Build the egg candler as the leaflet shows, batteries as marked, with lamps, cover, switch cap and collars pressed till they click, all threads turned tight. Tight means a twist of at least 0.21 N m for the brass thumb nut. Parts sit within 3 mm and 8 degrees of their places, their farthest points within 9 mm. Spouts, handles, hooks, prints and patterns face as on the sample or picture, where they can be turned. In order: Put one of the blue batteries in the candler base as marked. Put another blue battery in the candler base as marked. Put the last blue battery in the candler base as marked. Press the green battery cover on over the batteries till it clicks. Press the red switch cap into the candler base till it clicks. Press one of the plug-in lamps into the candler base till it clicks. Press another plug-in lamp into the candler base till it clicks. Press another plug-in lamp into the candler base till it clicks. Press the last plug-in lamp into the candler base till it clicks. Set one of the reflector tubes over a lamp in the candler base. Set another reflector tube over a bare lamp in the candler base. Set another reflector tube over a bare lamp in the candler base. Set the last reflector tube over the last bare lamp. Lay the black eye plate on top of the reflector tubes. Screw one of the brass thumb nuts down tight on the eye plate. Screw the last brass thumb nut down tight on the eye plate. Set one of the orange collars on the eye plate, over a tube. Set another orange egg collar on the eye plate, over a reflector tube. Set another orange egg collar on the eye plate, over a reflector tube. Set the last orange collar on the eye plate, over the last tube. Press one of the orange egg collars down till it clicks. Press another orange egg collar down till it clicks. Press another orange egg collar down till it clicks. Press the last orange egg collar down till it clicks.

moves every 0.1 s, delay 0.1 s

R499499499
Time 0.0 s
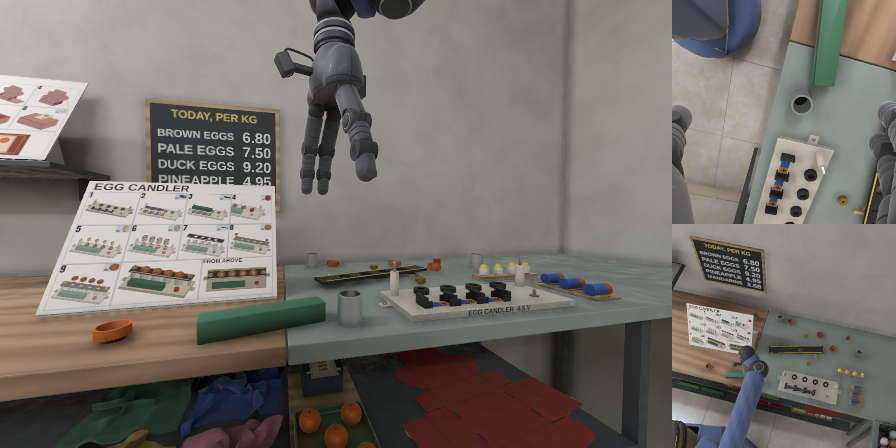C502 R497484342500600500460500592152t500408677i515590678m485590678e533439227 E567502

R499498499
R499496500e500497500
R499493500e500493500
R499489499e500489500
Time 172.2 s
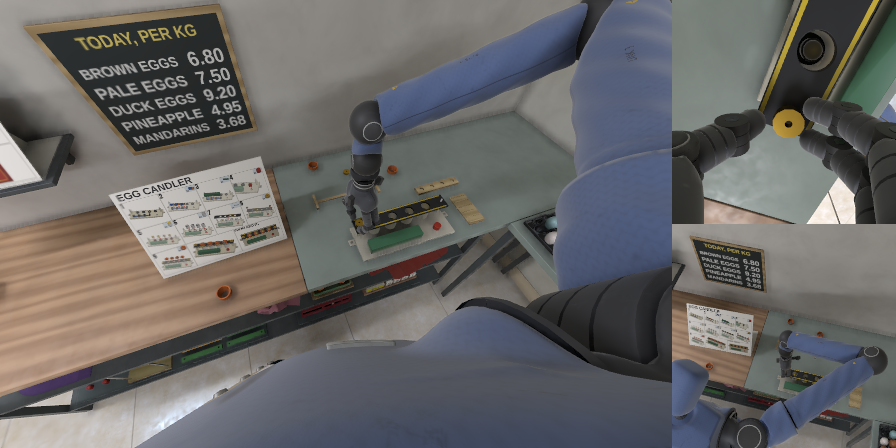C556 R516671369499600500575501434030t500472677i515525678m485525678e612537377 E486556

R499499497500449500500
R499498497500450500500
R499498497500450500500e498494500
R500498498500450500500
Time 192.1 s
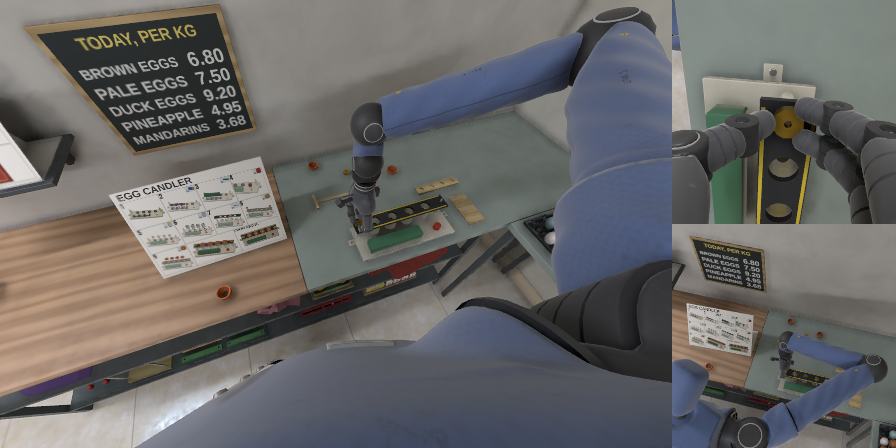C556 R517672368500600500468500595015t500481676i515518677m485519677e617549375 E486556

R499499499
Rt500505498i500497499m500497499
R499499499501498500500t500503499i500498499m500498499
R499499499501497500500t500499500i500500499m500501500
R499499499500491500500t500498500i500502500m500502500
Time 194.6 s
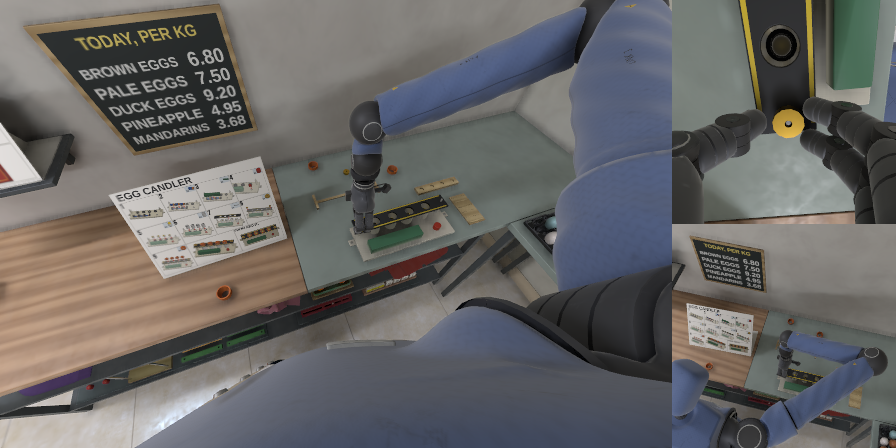C556 R517672369500600500535500406030t500473676i515525678m485526678e613539376 E486556

R498499498500449500500
R498498498500450501500e500493499
R498498497500450501500
R499499497500450500500
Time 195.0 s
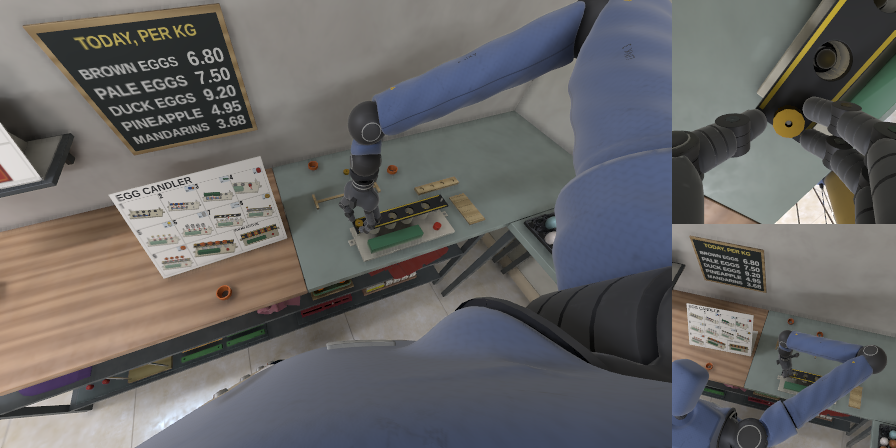C556 R516672369500600500589500454030t500473676i515525678m485526678e611536377 E486556

R499499497500449500500e499495500
R500499498500449500500
R500498498500450500500e498492500
R500499497500451500500
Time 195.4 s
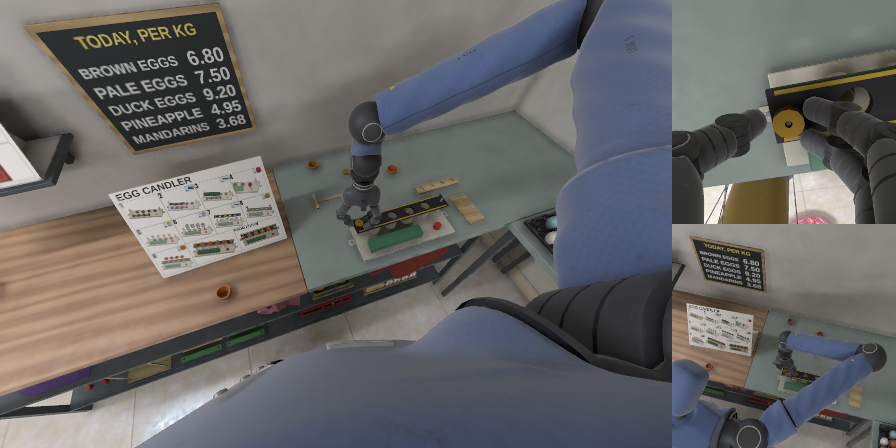C556 R516672368500600500596500527030t500473676i515525678m485526678e610533377 E486556

R500499497500451500500t500501500i500498500m500498500
R500499497500451500500t500505500i500494500m500494500e501496499
R500498498500452500500
R501498498500458500500t500505500i500494500m500494500e500493499
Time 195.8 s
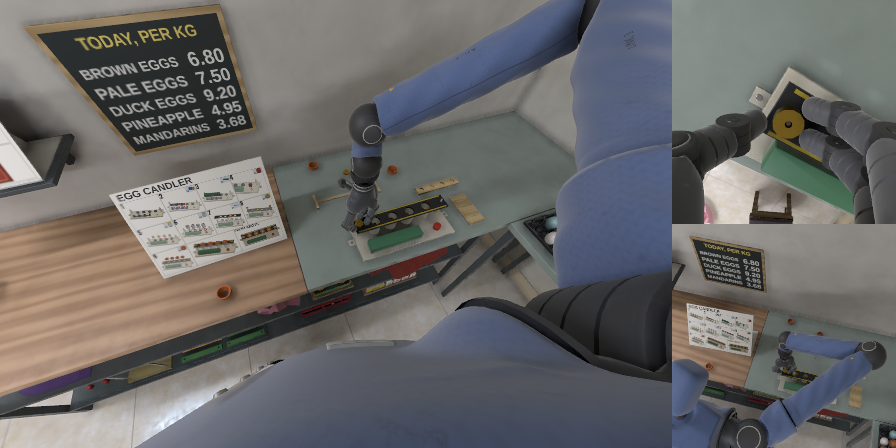C556 R516672368500600500555500583024t500476676i515522678m485523678e608531378 E486556

R501498498500467500500t500505500i500495500m500499500
R499499499500484500500t500503499i500496499m500497499
R498499499500505500500t500514494i500488495m500488495
R498499499500524500500t500524488i500479491m500479491
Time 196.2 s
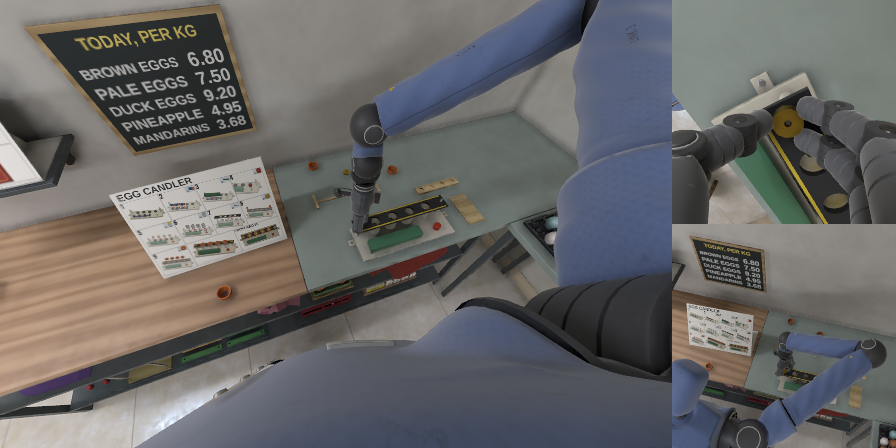C556 R517672368500600500522500598018t500479677i515520679m485520678e608530378 E486556

R498499499500539500500t500527486i500477490m500477490
R498498499500547500500t500527486i500477490m500477490e506507498
R498498500500550500500
R498498500500549500500
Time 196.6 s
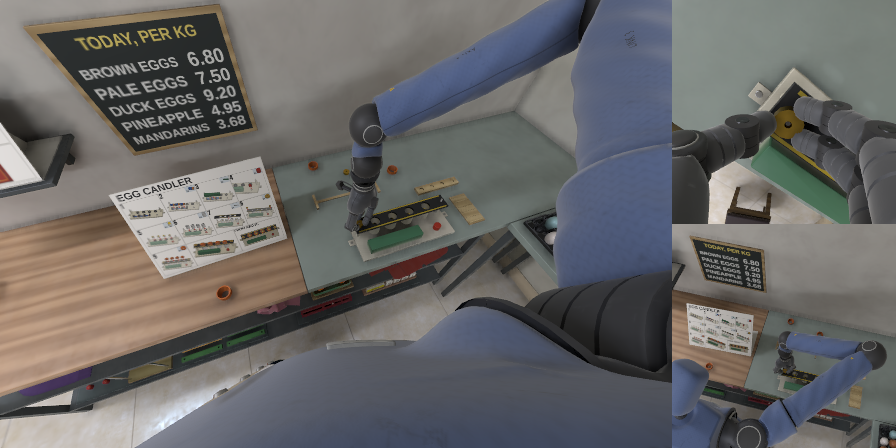C556 R516672368500600500572500570013t500482675i515517678m485518677e609532377 E486556

R498498500501549500500e504507499
R498498500501550500500
R498498500500550500500
R499498500500549500500e505507498
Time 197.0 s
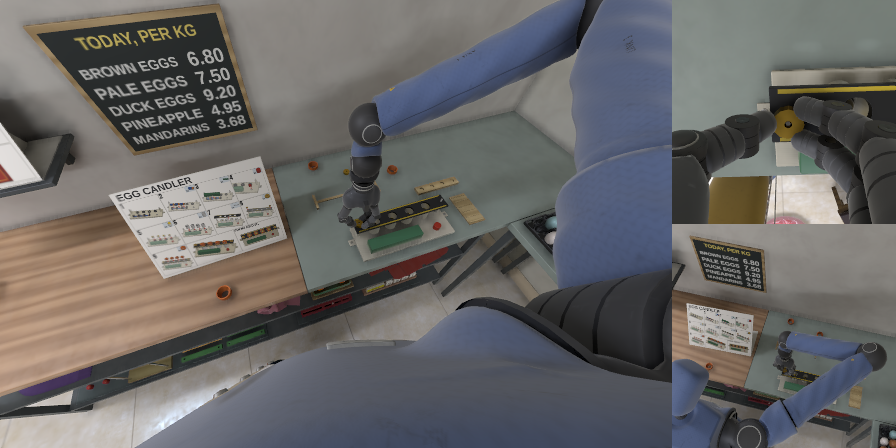C556 R516673368500600500600500505013t500482675i515518678m485517677e611536377 E486556

R499498500500549500500
R499498500500550500500
R500498500500550500500e508507497
R500498500501549500500
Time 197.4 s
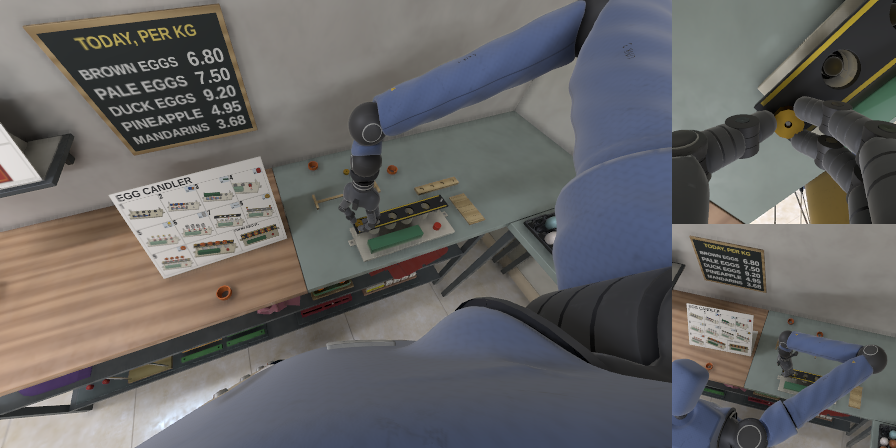C556 R516672369500600500578500438013t500482675i515518678m485517677e612538376 E486556

R500498500501549500500
R500498499500549500500e507507497
R500498499500550500500
R500498499500550500500e504504498
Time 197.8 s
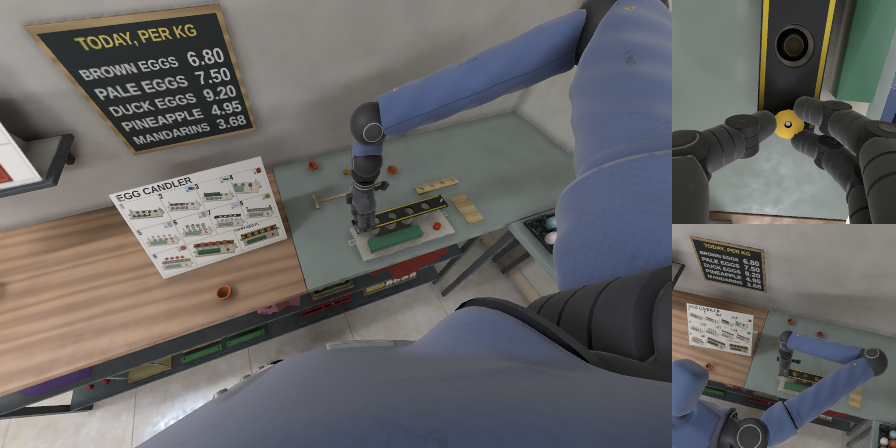C556 R517672369499600500518500402013t500482675i515517678m485517677e614541376 E486556

R500498499500549500500
R500498498500549500500
R500498498500549500500
R500498498500550500500e505507497
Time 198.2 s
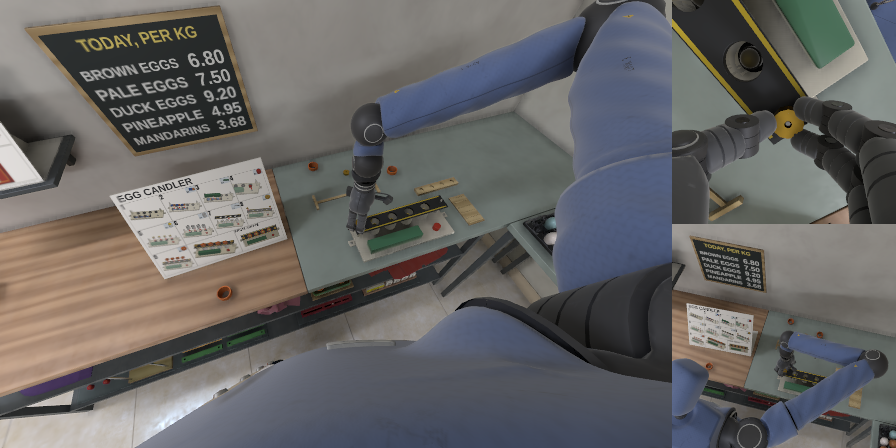C556 R517673369499600500449500414013t500482675i515517678m485517677e616545375 E486556

R500498498500550499500
R499498498500550499500e505504498
R499498497501549500500
R499498497501548500500
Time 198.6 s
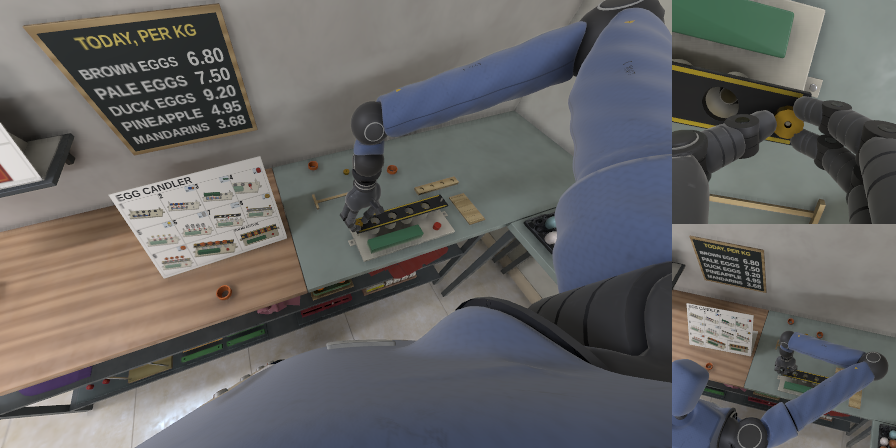C556 R518674369500600500405500470013t500482675i515517678m485517677e617547375 E486556

R499498498500542500500e504505498
R499498499500536500500
R499498499500534500500
R499498499500534500500e504504498
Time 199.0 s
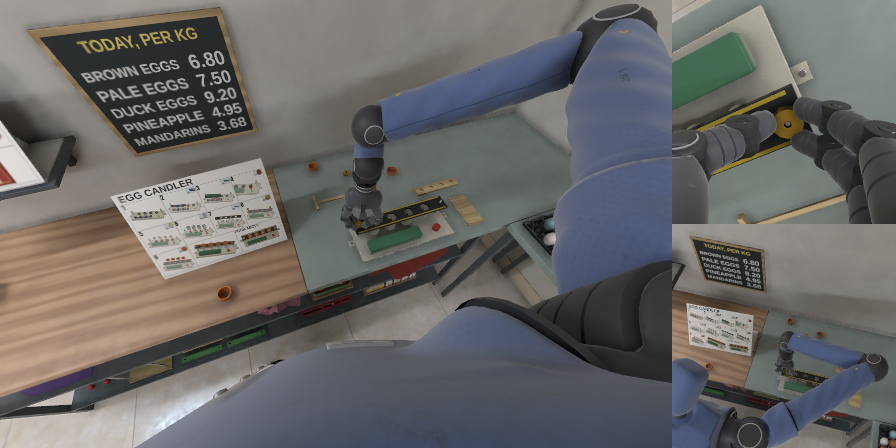C556 R518674368500600500404500528013t500482675i515517678m485517677e617549375 E486556

R499498499500535500500
R499498499501535500500
R500498500501535500500e505504498
R500498500500530500500
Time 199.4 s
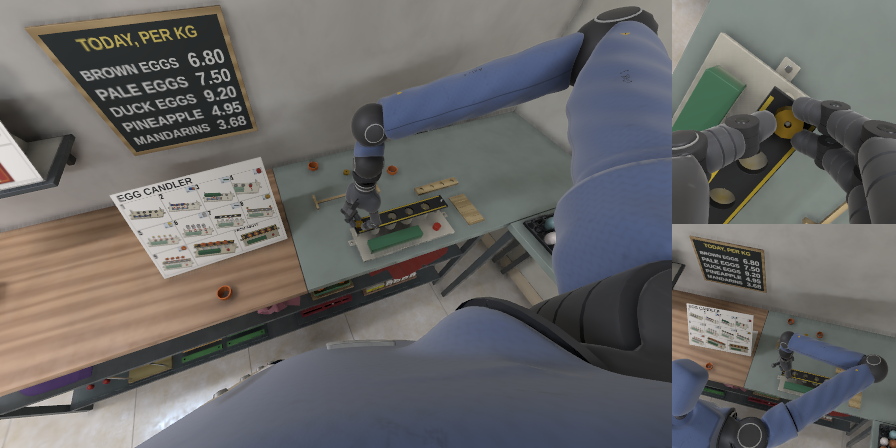C556 R518673368500600500425500566012t500482675i515516677m485518677e618549374 E486556

R500498500500517500500
hold
hold
R500499500t500523489i500483492m500479491
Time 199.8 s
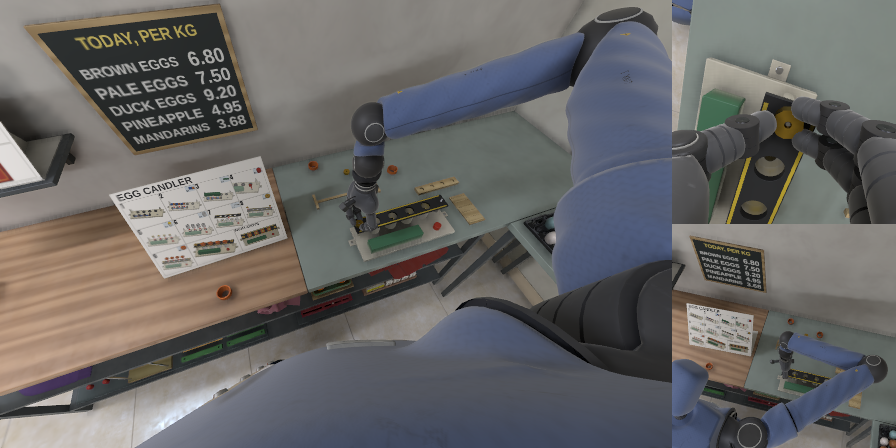C556 R517672368500600500444500583013t500482675i515516677m485519678e618549374 E486556

R499499499t500510496i500493497m500491497
Rt500499500i500501500m500501500
R499498500t500498500i500502500m500501500
Rt500497500i500503500m500502500
R500496499t500497500i500504500m500503500
R500488500500499500500t500493500i500510500m500507500
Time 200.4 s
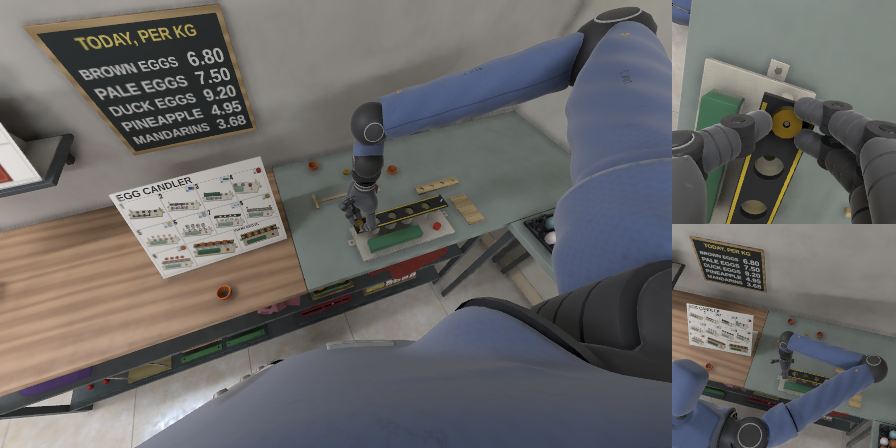C556 R517672368500600500445500583020t500478675i515519678m485521678e618549374 E486556

R499480504500496500500t500493501i500510500m500506500
R498477515500485500500t500496501i500507500e501483498
R496479526500474500500t500498501m500503500e500482499
R495488535500466500500e498488500
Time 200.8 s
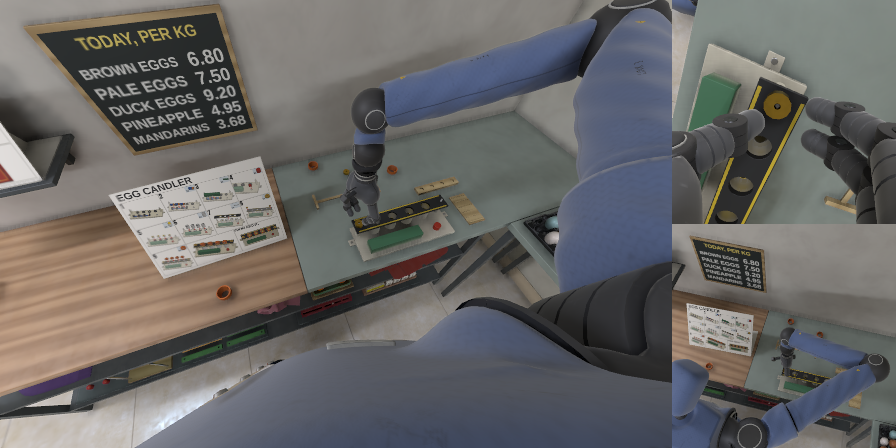C556 R516664374499600500429499571034t500472676i515528678m485527678e618543374 E486556

R495497539500461500500t500499500m500501500e495494502
R495503540500460499500e491497505
R495506540501460500500t500499500e490497505
R495511539501460500500
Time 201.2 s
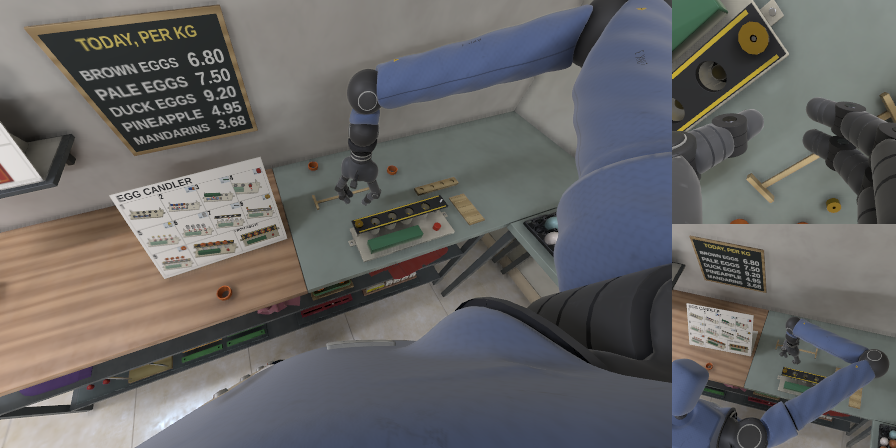C556 R515665389500600499404500528035t500471676i515528678m485528678e615541375 E486556

R495510540501460500500
R495511540501460500500
R495511540501460500500e484499507
R495512540501460500500e481497508
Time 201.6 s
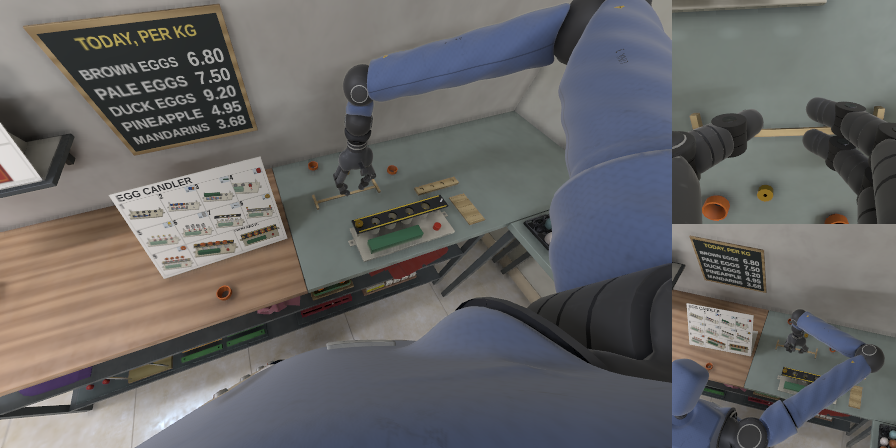C556 R513670408500600499407500463035t500471676i515528678m485528678e607540379 E486556

R495511540501460500500e480497508
R495512540501460500500e476500509
R495512539501460500500e477499508
R495512539501460500500e473500509
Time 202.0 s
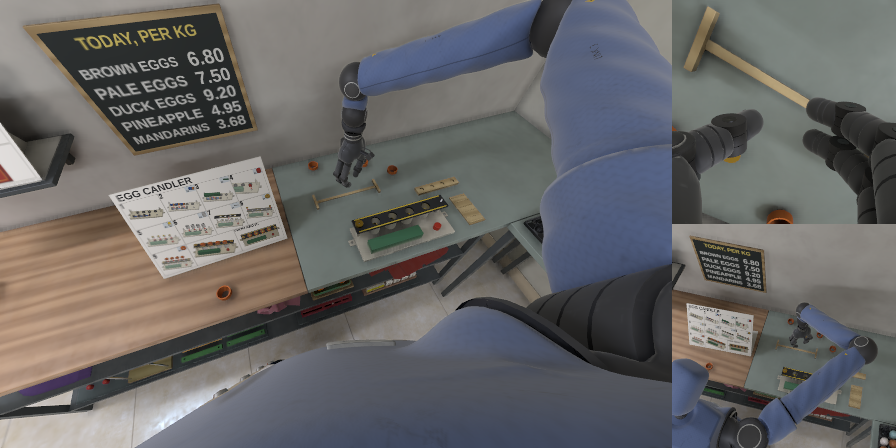C557 R511676426500600500443500418035t500471676i515528678m485528678e597539382 E486556

R495511539501460500500e470500509
R495510539501462501500e471499508
R496511536501464500500e472503507
R497507529501470500500e477509506
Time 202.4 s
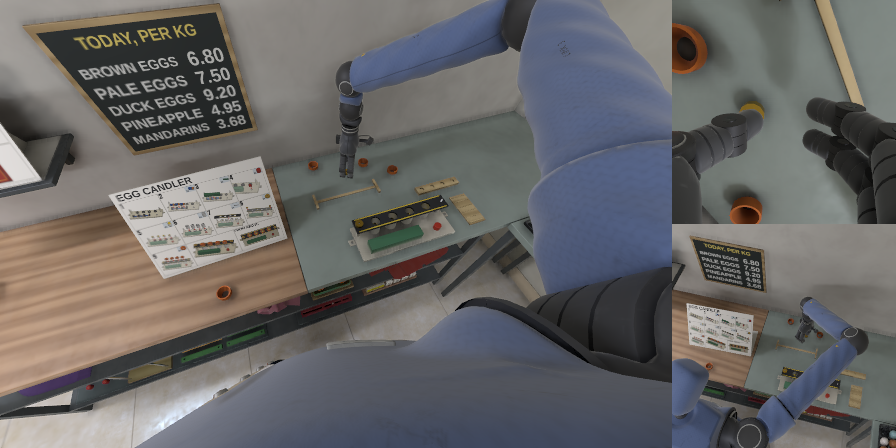C557 R510681443500600500495500400035t500470676i515528678m485528678e585538386 E486556

R497505519501479500500e487515504
R499502510501489500500e496514502
hold
hold
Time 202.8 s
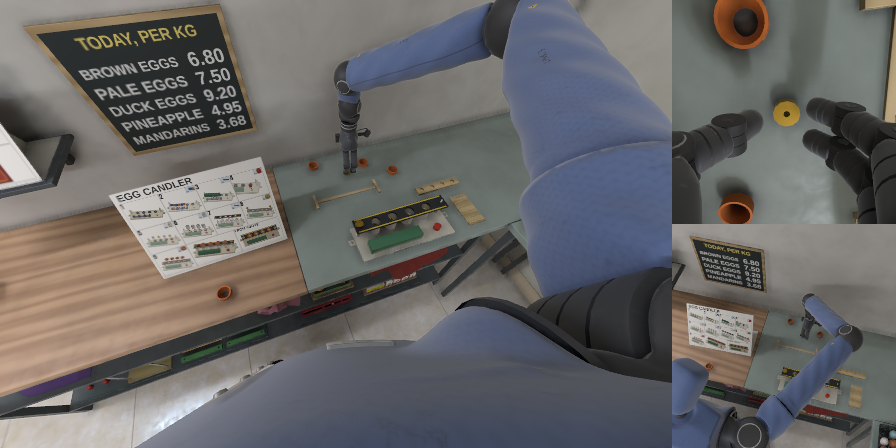C557 R509683448500600500515500401035t500470676i515528678m485528678e582542386 E486556

hold
hold
hold
R499506498
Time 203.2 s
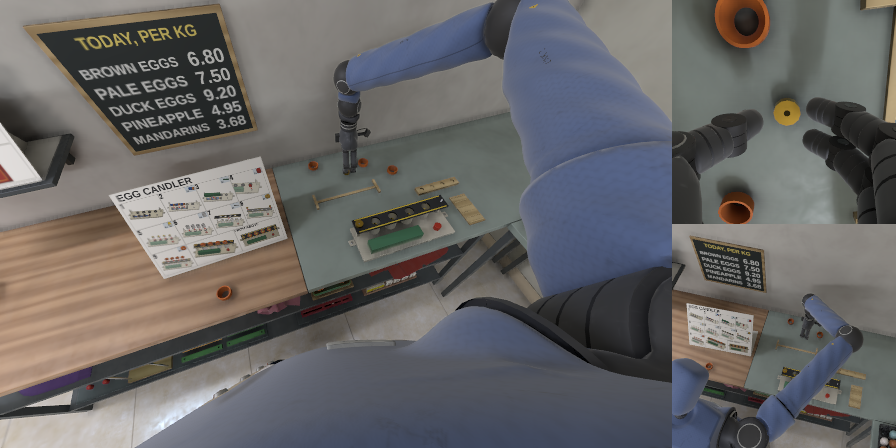C557 R509683449500600500515500401035t500470676i515528678m485528678e582542387 E486556

R498513498
R498515498
R499512499t500504500i500497500m500496500
R499507499t500507500i500494500m500494500
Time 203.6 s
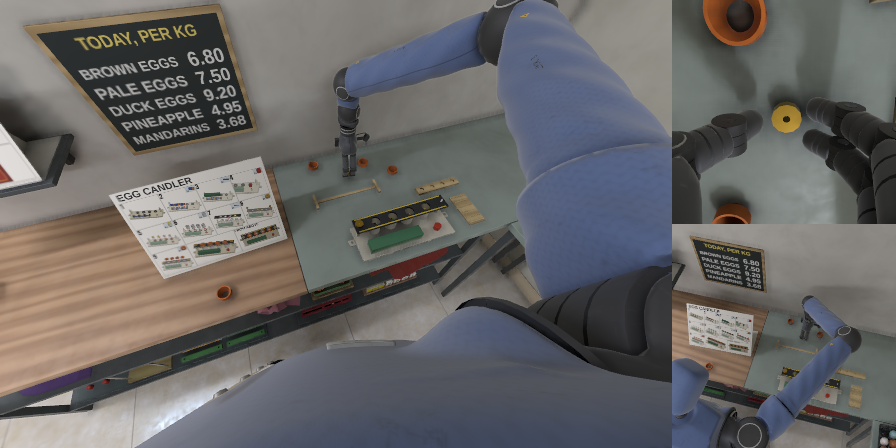C557 R509689448500600500515500401034t500471676i515528678m485528678e581546387 E486556

R499504499t500503500i500498500m500498500
Rt500502500i500498500m500498500
R500499498t500504500i500496500m500495500
Rm500495500
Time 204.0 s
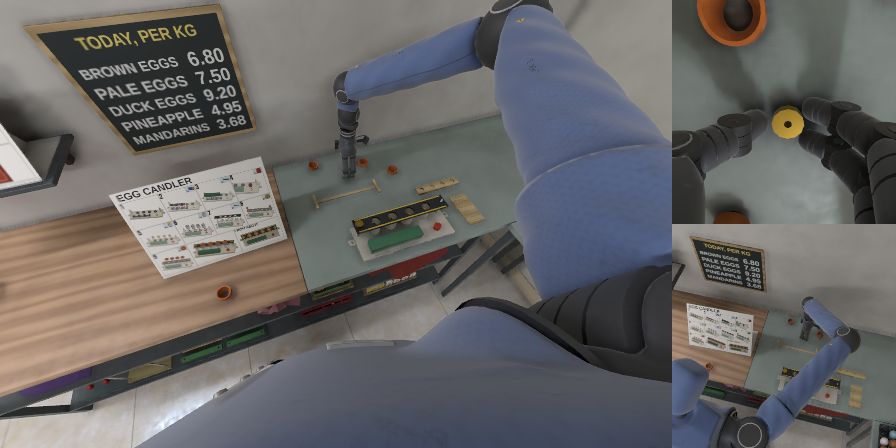C557 R509690448500600500515500401027t500475676i515524678m485524678e580547387 E486556

Rt500504500i500496500m500495500
Rt500501500i500500501m500499500
Rt500505498i500497499m500496498
R500498498t500509496i500494497m500493497
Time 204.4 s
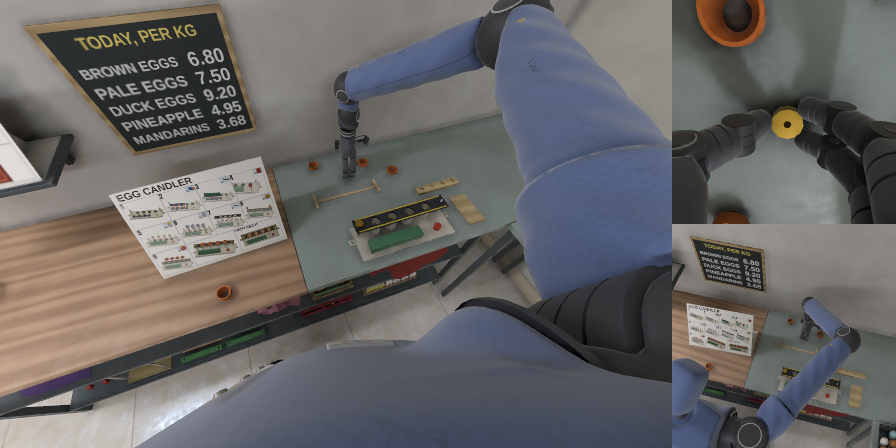C557 R509690448500600500515500401020t500478677i515521678m485521678e581547387 E486556

R504493496500498500500t500511496i500492497m500492497
R510487492500494500500
R523482484500487500500m500491497
R535481476500481500500i500493498e540487489
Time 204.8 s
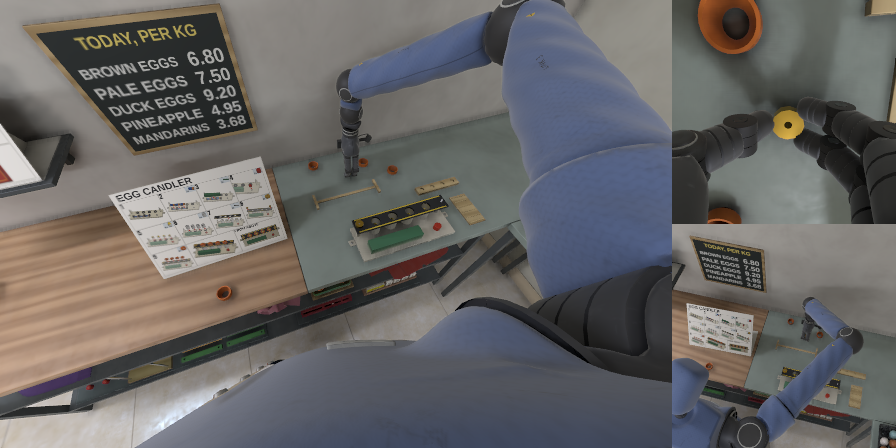C557 R514687445500600501524501403018t500480676i515520677m485520678e587542385 E486556

R543481471500476500500e549491485
R546482470499474500500e551492482
R546482469499473500500e555497478
R545484469499474500500
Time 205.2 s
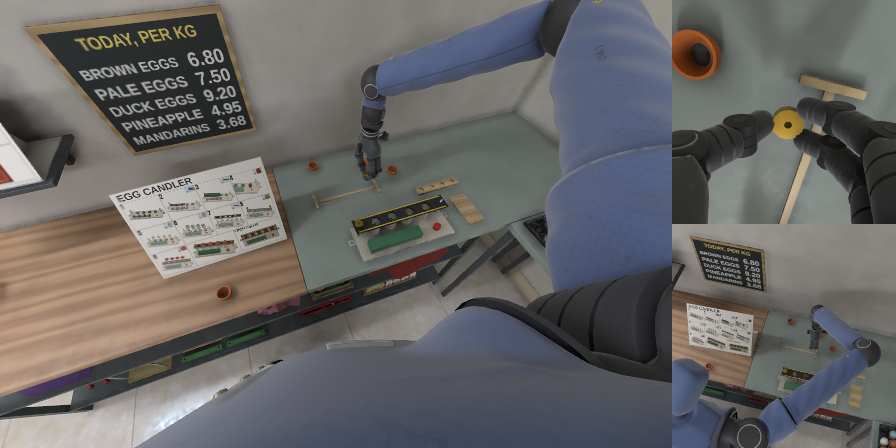C557 R532679433500600501557501418017t500480676i515520677m485520677e610538377 E486556

R546484469499474500500
R547484468499473500500e551499471
R546484468499473500500e550503469
R547485469499474499500e548500467
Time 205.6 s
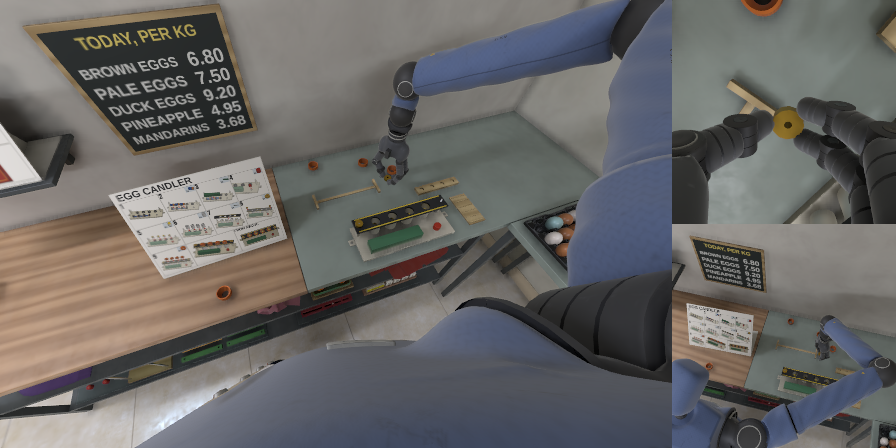C557 R553673420499600501585501447017t500480676i515520677m485520677e632536365 E486556

R546484470499474499500e548505464
R546484469499473499500e548508461
R546486468499473500500e543503460
R546487469500474500500
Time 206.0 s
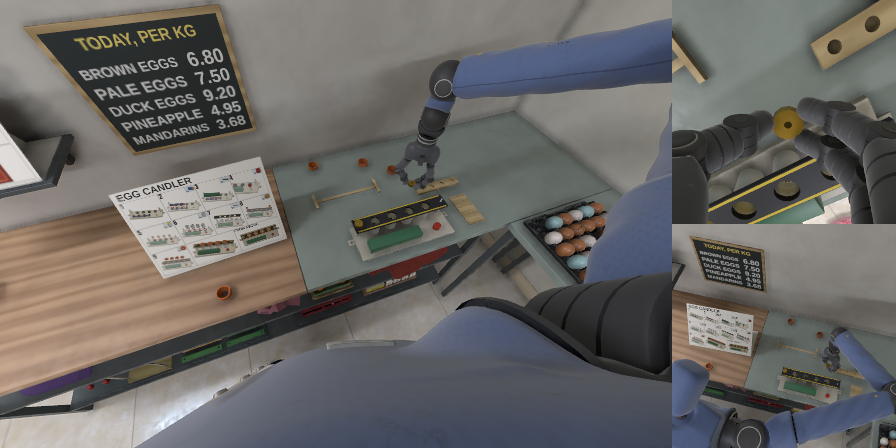C556 R572667408499600501599501483017t500480676i515520677m485520677e652537348 E486556

R546490469500474499500
R543493471499475499500
R533501478499481500500
R520507486499488500500
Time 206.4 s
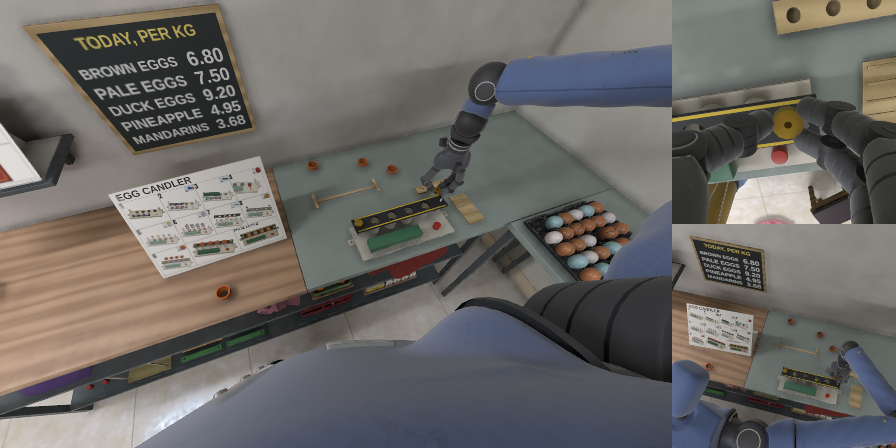C556 R589665398499600501599500514017t500480676i515520677m485520677e664538334 E486556

R509506493499494499500
R502501498500498499500
R499498499
hold
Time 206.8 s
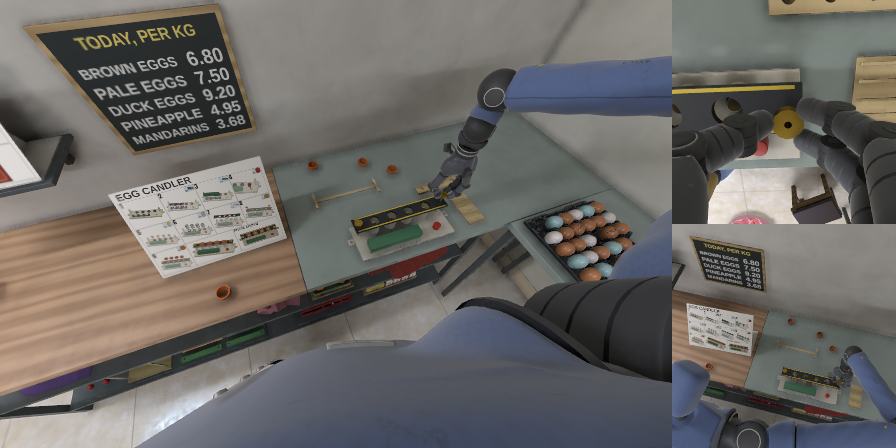C556 R592667395500600500597500522017t500480676i515520677m485520677e668540329 E486556

hold
hold
R499501499
R499503499
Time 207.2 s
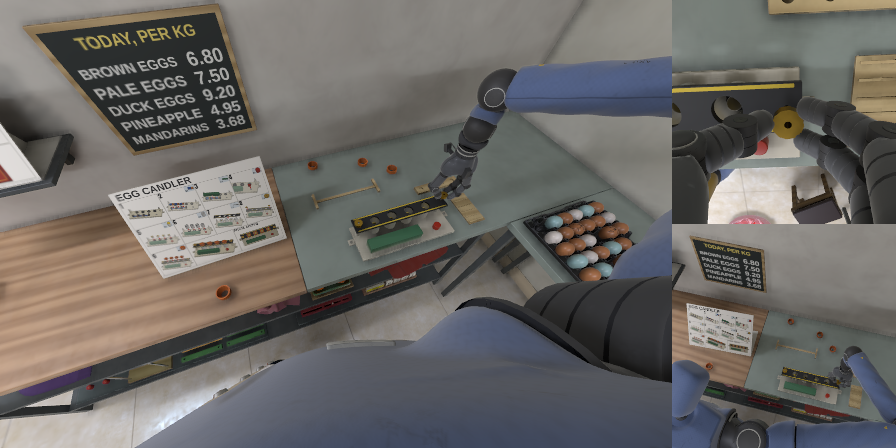C556 R592667395500600501598500522017t500480676i515520677m485520677e668540329 E486556

R500504499
R500504499
R499504499e501506500
R499504499e502509499
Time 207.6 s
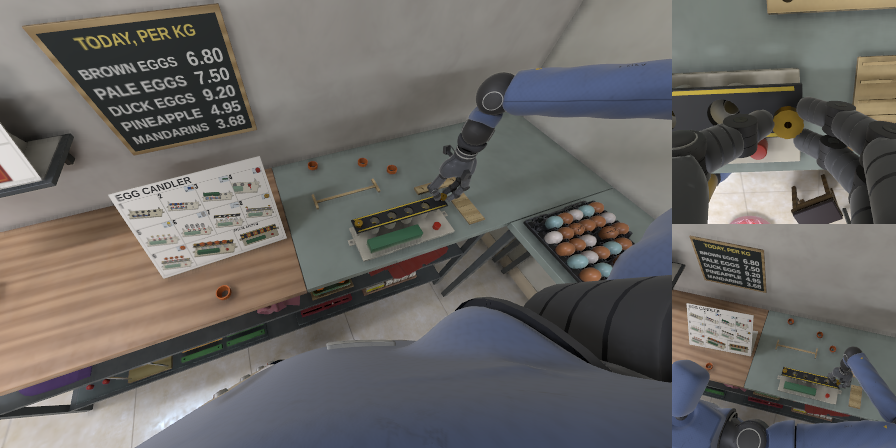C556 R592670395500600500598500522017t500480676i515520677m485520677e668542329 E486556

R499503498
R499502498
R499500499
hold
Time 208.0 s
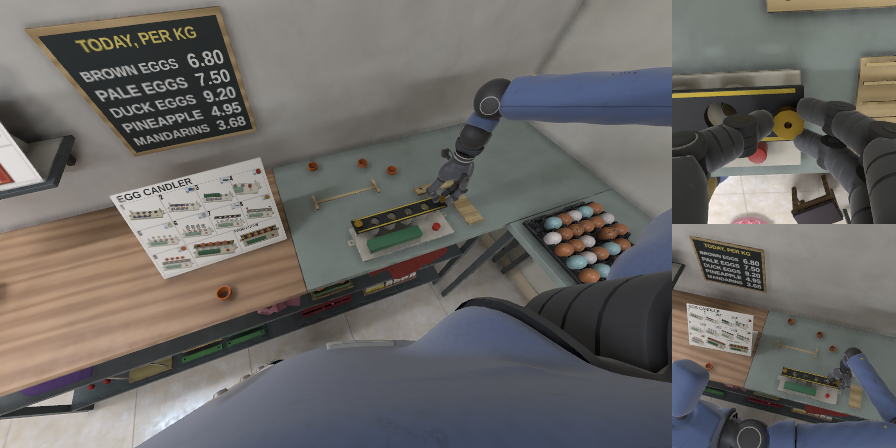C556 R592672395500600500598500522017t500480676i515520677m485520677e668544330 E486556

hold
R499499499500510500500
R499499499500521500500
R499499500500534500500
R500499500500544500500
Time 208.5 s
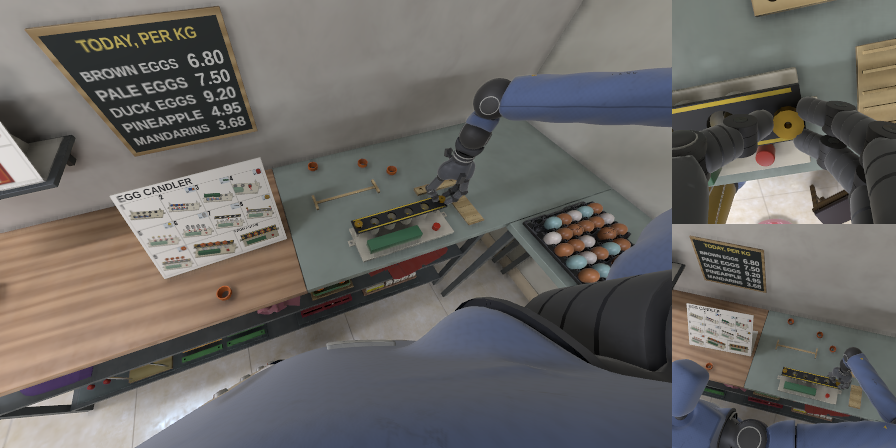C556 R592672395500600500600500494017t500480676i515520677m485520677e668545330 E486556

R500499500500549500500
R500499500501550500500
R500499500501550500500
R500499500500550500500e498497501
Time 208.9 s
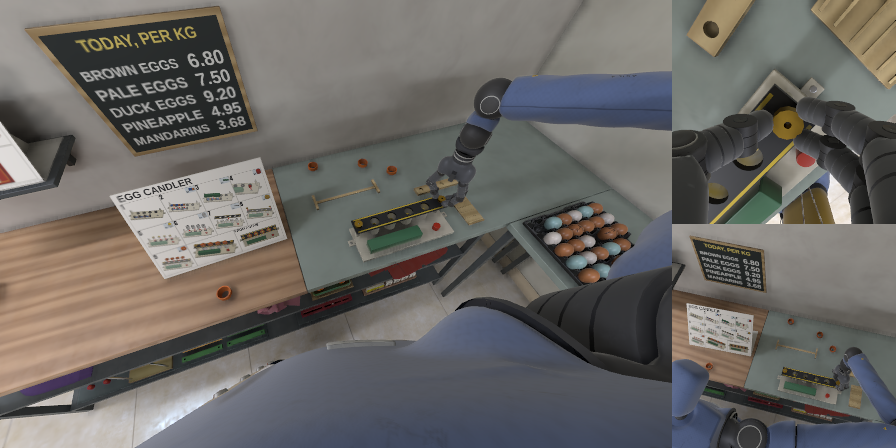C556 R593673396500600501577501437017t500480676i515520677m485520677e668547329 E486556

R500499500500551500500
R500498500500551500500
R501499499500550500500
R501499499500550500500e500502499
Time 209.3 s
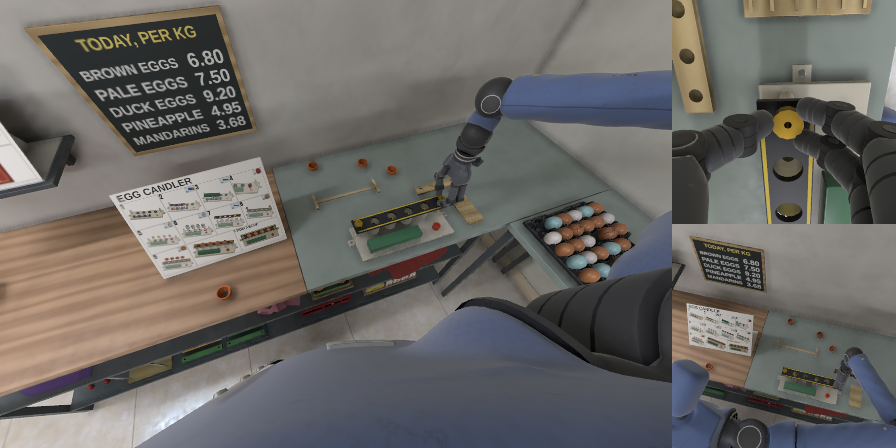C556 R593672396499600500506500400017t500480676i515520677m485520677e669547328 E486556

R501499499500550500500
R501499499500550499500
R501499498500550499500
R500499498500550500500
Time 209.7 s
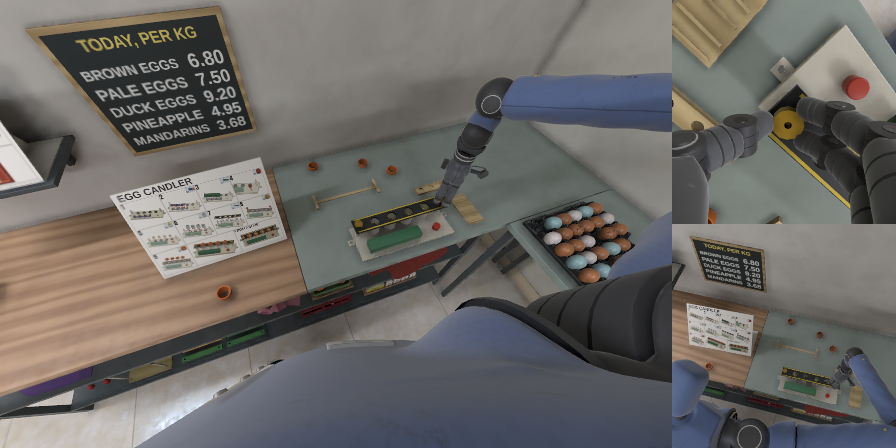C556 R594673396500600500438500422017t500480676i515520677m485520677e669548328 E486556

R500499498501550500500
R500499498501550500500
R500499497500551500500
R500499497500550500500
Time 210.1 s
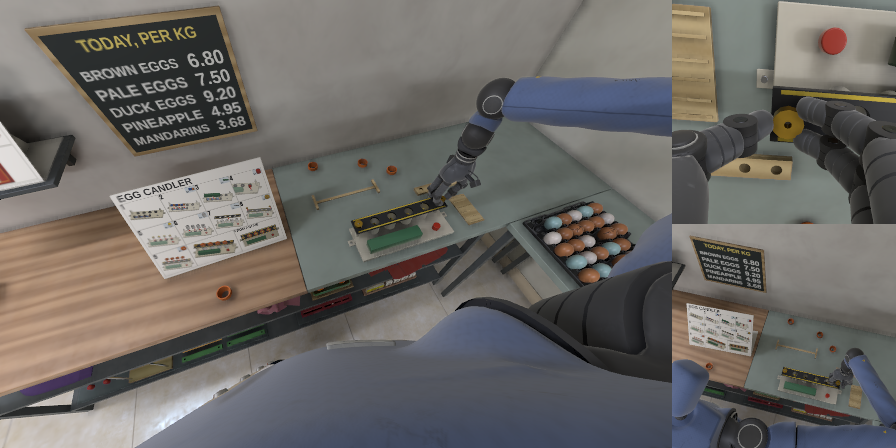C556 R594673396500600501401500484017t500480676i515520677m485520677e670550327 E486556

R499499498500550500500t500510496i500495499
R499499498500550500500
R499498498500548500500
R498499498500547500500
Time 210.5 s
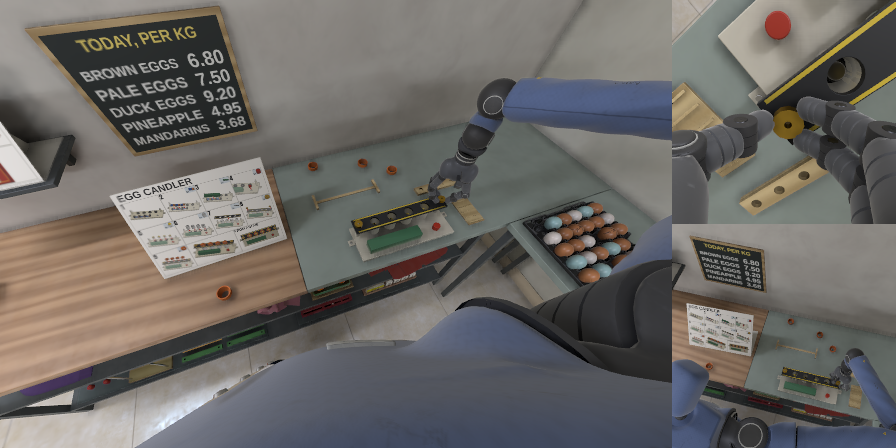C556 R594673395499600501415499553017t500480676i515520678m485520677e670552326 E486556

R498499498500548500500e499492504
R498499498500548500500
R498498498500549500500
R498499498500548500500
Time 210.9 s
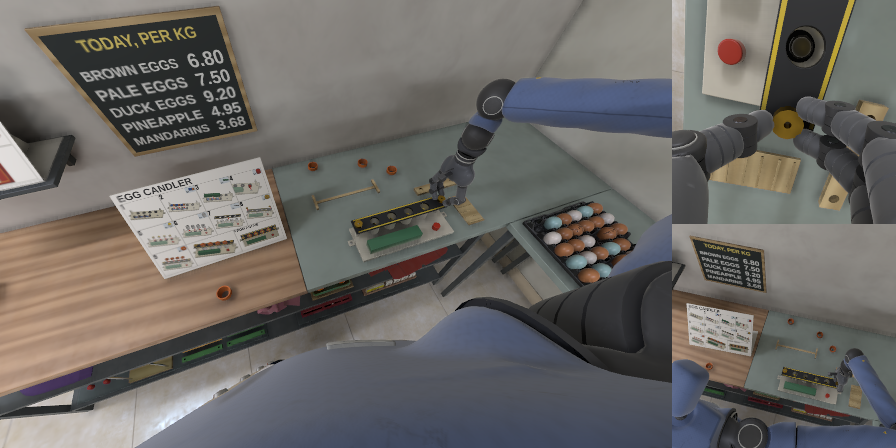C556 R594673395499600501469499595017t500480676i515520678m485520677e670551326 E486556

R498499499500548499500
R498499499500544499500e499499503
R498499499500536500500
R498498499500524500500
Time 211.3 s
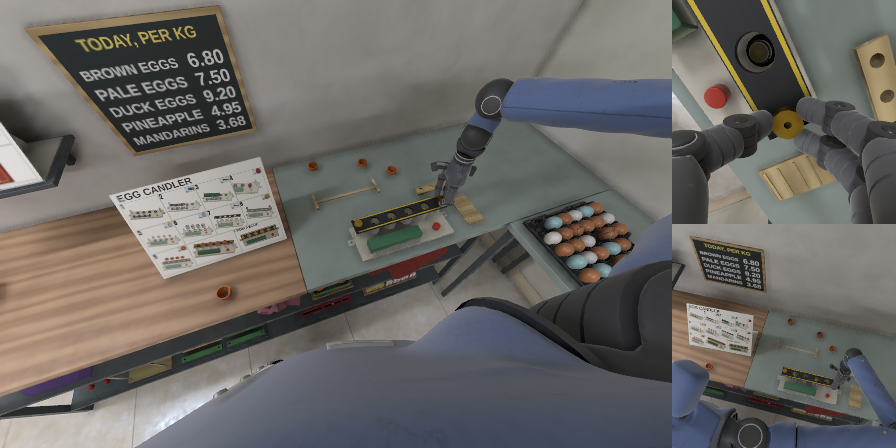C556 R593672395500600501530500595017t500480676i515520678m485520677e670550327 E486556

R499499499500511500500
hold
hold
R499499499500499500500t500506498i500497499m500495498
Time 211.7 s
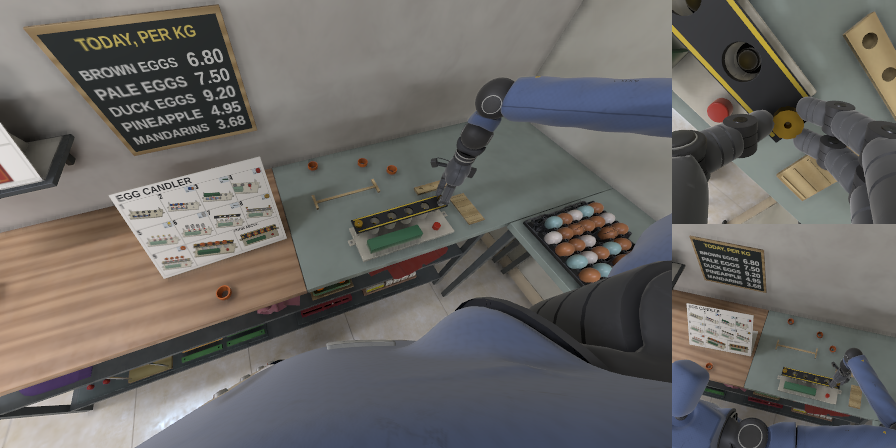C556 R593672395500600500540500592017t500480676i515520678m485520677e670550327 E486556

R499499499500497500500t500501500i500499500m500499500
R500499499500489500500t500499500i500501500m500501500
R500499499500479500500t500497500i500503500m500502500
R500499499500467500500t500497500i500504500m500504500
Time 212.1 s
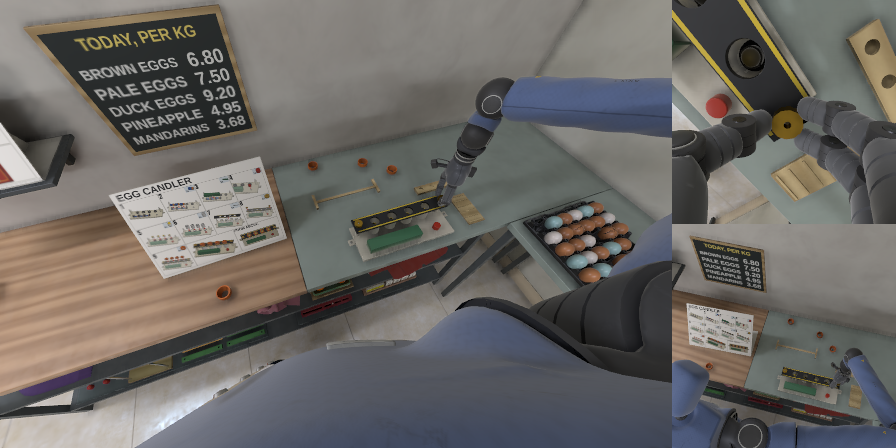C556 R593672395500600500525500597021t500478676i515521678m485521678e670550327 E486556

R500498499500457500500t500497500e501497499
R501498499500453500500
R501497499500452500500t500498500i500502500m500502500
R501498499500452500500t500498500
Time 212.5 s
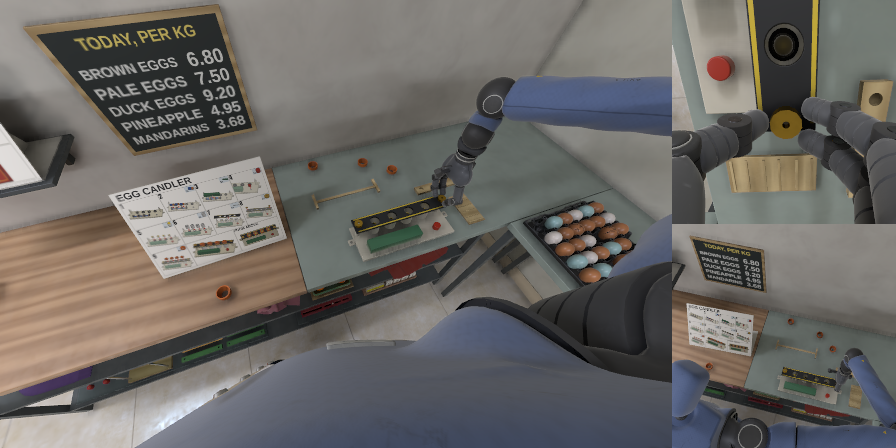C556 R594672395500600500460499592027t500475676i515524678m485524678e670550327 E486556

R500499499500452500500e500497500
R500499500500452500500
R500498501500452500500
R500498500500452500500
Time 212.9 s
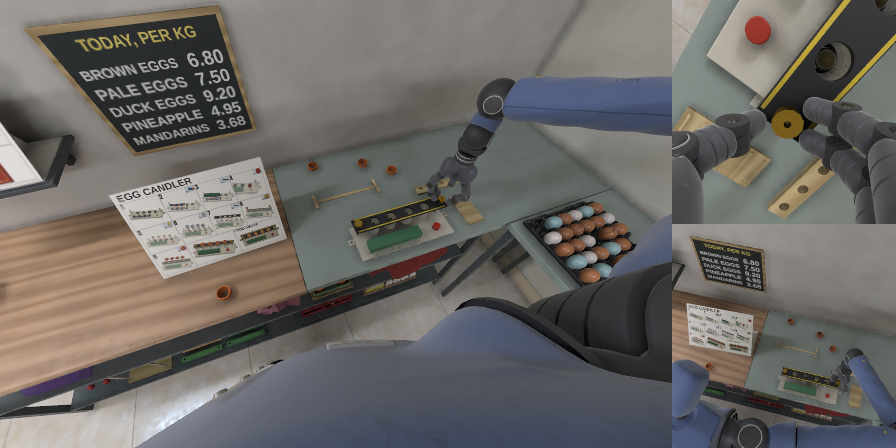C556 R594672395499600500410499544029t500473676i515525678m485525678e670549327 E486556

R499498500500452500500e499498501
R499498500500452500500
R499498501501452500500
R498498500501452500500e498497501
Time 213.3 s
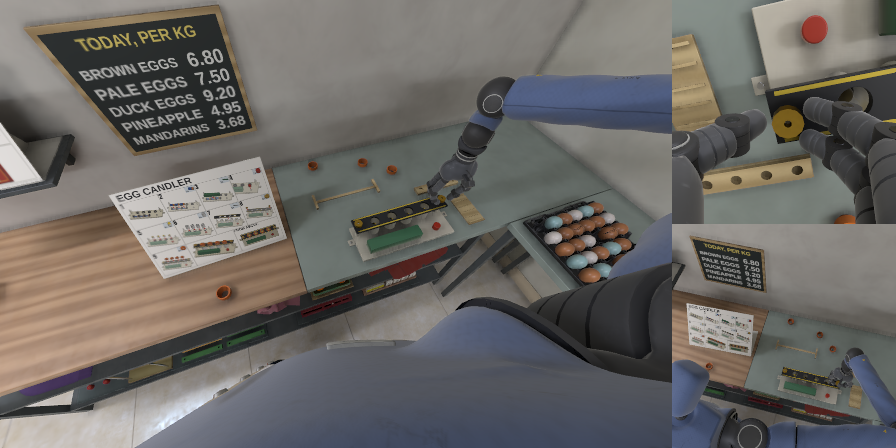C556 R594672396499600500403500476029t500473676i515526678m485525678e669549327 E486556

R498498500500451500500
R498498500500450500500
R498499499500450499500
R498498499500450500500e498497502
